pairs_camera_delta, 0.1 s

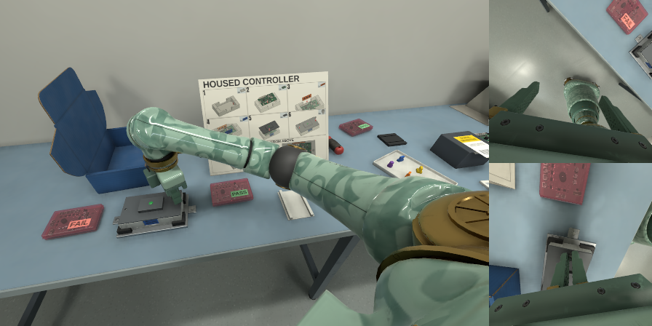R -180 90 551, 1 74 67, 58 54 -61, 8. L -417 159 203, 0 75 66, 78 -42 47, 110. Base. Head -39 41. Camera 496, 0 -75 -66

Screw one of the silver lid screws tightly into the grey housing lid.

R: position x=+0 y=+0 z=+1 grip=-8 | L: position x=+0 y=+0 z=+0 | base forward=+0 left=+0 turn_left=+0.0 | head pan=+0.1 tilt=+0.0
